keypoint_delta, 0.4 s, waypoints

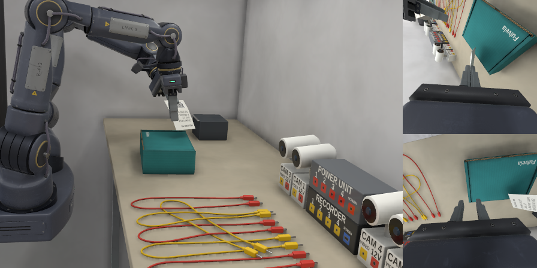R -59 290 1315, 14 99 4, -16 -1 99, 28. L -69 292 1531, 48 60 -65, -39 80 45, 0. Base. Camera 466, 2 25 97, 100 -7 0

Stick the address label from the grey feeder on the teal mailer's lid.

R500500500 L525507430423488459411487455 B500500500
